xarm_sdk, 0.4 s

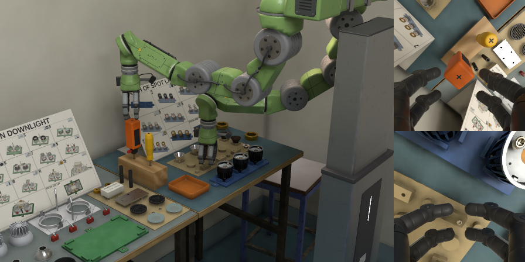R 447 79 37, 0 0 -100, -50 87 0, 13, tips 18 -14 131, 18 15 131, -18 14 131, -18 -14 131. L 626 294 257, 0 0 -100, -71 71 0, 52, tips 18 34 147, 18 -34 147, -18 -34 146, -18 34 147. Base. Camera -807 1560 995, 61 -69 -39, -75 -66 0
right.set_servo_cartesian([446.5, 79.1, 36.5, -179.9, -0.1, -150.3])
right.set_gripper_position(87)
right.move_thumb(18.4, -14.2, 130.9)
right.move_index(18.4, 14.7, 130.9)
right.move_middle(-18.4, 14.5, 130.8)
right.move_ring(-18.4, -14.5, 130.7)
left.set_servo_cartesian([626.4, 293.6, 256.5, -179.9, -0.1, -135.1])
left.set_gripper_position(350)
left.move_thumb(18.4, 34.3, 146.7)
left.move_index(18.4, -33.7, 146.6)
left.move_middle(-18.4, -34.2, 146.3)
left.move_ring(-18.4, 33.8, 146.6)
base.move(0.0, 0.0, 0.0)

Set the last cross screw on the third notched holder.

right.set_servo_cartesian([446.1, 79.0, 21.6, -180.0, -0.2, -150.3])
right.move_thumb(18.4, -14.8, 131.0)
right.move_index(18.4, 14.8, 131.2)
right.move_middle(-18.4, 13.8, 130.9)
right.move_ring(-18.4, -14.8, 130.6)
left.set_servo_cartesian([625.9, 293.3, 257.1, -179.9, 0.0, -135.1])
left.set_gripper_position(352)
left.move_thumb(18.4, 34.5, 146.8)
left.move_index(18.4, -34.6, 147.0)
left.move_middle(-18.4, -35.0, 146.7)
left.move_ring(-18.4, 34.0, 146.6)
